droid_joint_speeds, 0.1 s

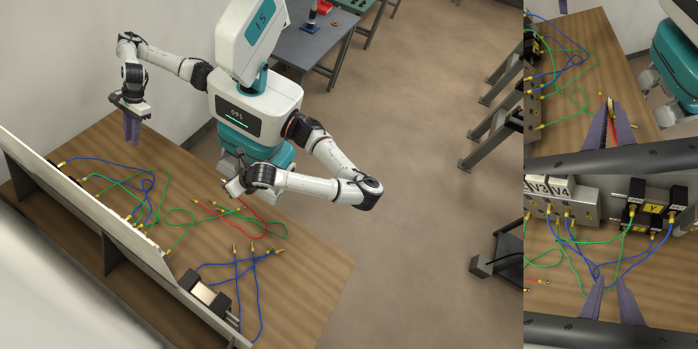R joints 120 74 -94 130 -85 93 56, 401 -298 241, 36 -1 -93, 0 -100 1, 26. L joints 111 61 -92 121 -51 71 -41, 343 106 247, -10 -56 -82, -99 17 0, 15. Torso joints 326. Base. Camera 767 444 1095, -51 -26 -82, -56 83 9

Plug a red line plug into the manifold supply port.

[-0.01, 0.00, -0.01, 0.01, -0.02, -0.02, 0.01, 0.80, -0.19, -0.46, -0.26, 0.19, -0.48, -0.31, 0.20, 1.00, 0.008, 0.000, 0.000, 0.00]
